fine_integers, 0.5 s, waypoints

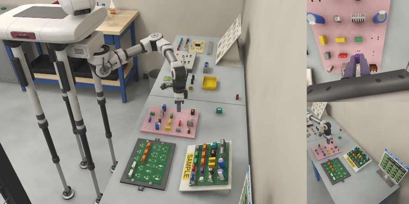R 705 -82 69, 0 1 -100, -21 98 0, 11. Base. Camera 885 -1240 952, -22 78 -58, 97 24 -4
70541,-8201,6937,-3250,31226,77,1123,0,0,0

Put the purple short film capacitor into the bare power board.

65590,-25723,6951,-12654,28713,45,717,-1,-2,0
